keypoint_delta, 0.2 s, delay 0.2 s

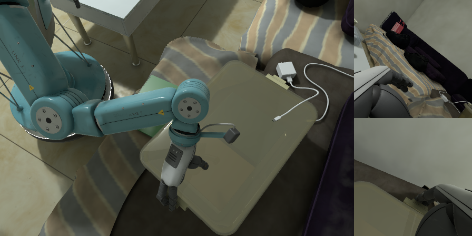R -6 569 111, 25 96 -13, -67 7 -74, 96, tips 20 -9 123, 23 114 121, 4 111 125. L -358 575 801, 65 13 -75, -76 -2 -66, 96, tips 15 12 123, 21 -106 124, 4 -106 125. Camera 714, -5 89 45, 100 6 0

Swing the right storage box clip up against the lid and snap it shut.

R507518508483509491490497500t496524503i498480507m500489501 L502500499499500501499501501
